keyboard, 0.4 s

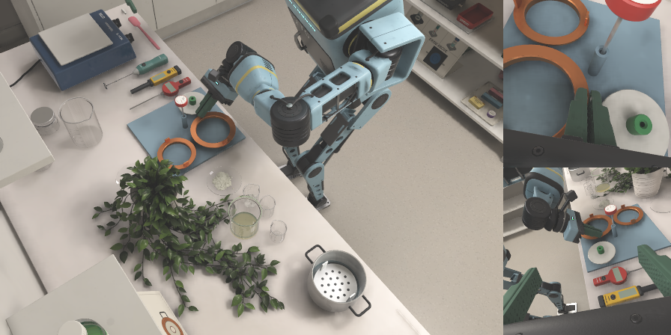R -258 865 1133, 51 44 -74, -84 8 -53, 110. L -113 1078 893, -58 70 -43, -60 0 80, 3. Camera 2022, 3 84 54, 100 -4 0

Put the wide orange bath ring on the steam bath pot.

L> d19 r41 s42 x3
